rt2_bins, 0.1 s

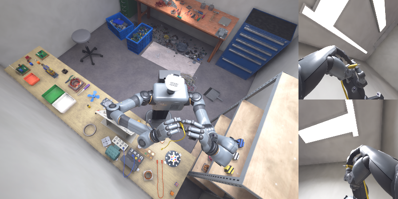R 410 -31 913, -29 94 16, 11 -14 98, 1, tips 17 33 107, 25 56 108, 6 45 63, -14 43 57. L 434 -29 914, -38 -90 -18, 26 9 -96, 8, tips 23 -32 124, 26 -72 125, 6 -40 65, -13 -37 59. Base. Camera 590 -193 1517, -43 2 -90, -1 100 2

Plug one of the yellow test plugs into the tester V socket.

0 128 128 128 128 128 128 254 128 128 128 128 128 128 128 128 128 128 128 128 128 128 128 128 128 128 235 128 128 128 128 128 128 128 128 128 128 128 128 128 128 128
